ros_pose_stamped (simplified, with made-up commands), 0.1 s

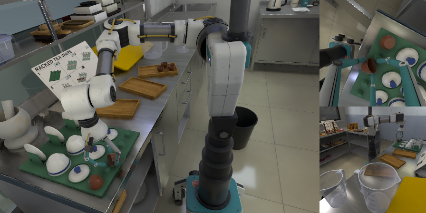R 434 179 898, -5 -5 -100, 95 -31 -3, 42, tips 0 -30 199, 18 10 198, -27 16 199. Base. Camera 147 618 1475, 13 -80 -59, -99 -10 -9
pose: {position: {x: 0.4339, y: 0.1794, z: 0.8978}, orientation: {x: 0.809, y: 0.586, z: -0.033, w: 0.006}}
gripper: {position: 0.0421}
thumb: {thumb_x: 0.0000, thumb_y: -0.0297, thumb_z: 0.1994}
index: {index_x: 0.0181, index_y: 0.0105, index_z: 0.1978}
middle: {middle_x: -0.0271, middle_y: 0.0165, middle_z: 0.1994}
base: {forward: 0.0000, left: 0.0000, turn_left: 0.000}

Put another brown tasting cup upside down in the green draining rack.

pose: {position: {x: 0.4457, y: 0.1897, z: 0.8998}, orientation: {x: 0.810, y: 0.586, z: -0.019, w: 0.003}}
gripper: {position: 0.0271}
thumb: {thumb_x: 0.0000, thumb_y: -0.0223, thumb_z: 0.1974}
index: {index_x: 0.0180, index_y: 0.0104, index_z: 0.1979}
middle: {middle_x: -0.0190, middle_y: 0.0062, middle_z: 0.1973}
